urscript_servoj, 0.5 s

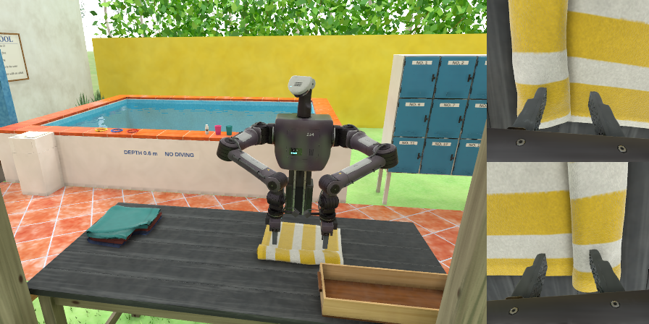R joints 90 27 -109 91 -73 3 65, 466 -109 77, -8 0 -100, 100 0 -8, 51. L joints 90 27 -109 92 -73 3 65, 466 111 77, -8 0 -100, -100 0 8, 50. Torso joints 762. Base. Camera 1750 -44 898, -93 -15 -34, -16 99 -1
servoj([1.5689, 0.4633, -1.9024, 1.5970, -1.2706, 0.0543, 1.1290]) # right
rq_move(137) # right
servoj([1.5648, 0.4721, -1.8956, 1.6015, -1.2750, 0.0488, 1.1278]) # left
rq_move(139) # left
set_torso([0.762])
set_base([0.000, 0.000, 0.0000])

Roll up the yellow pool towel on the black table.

servoj([1.5902, 0.4041, -1.9596, 1.4864, -1.2558, 0.1700, 1.0778]) # right
servoj([1.5922, 0.4090, -1.9589, 1.4938, -1.2577, 0.1664, 1.0834]) # left
rq_move(132) # left
set_torso([0.766])
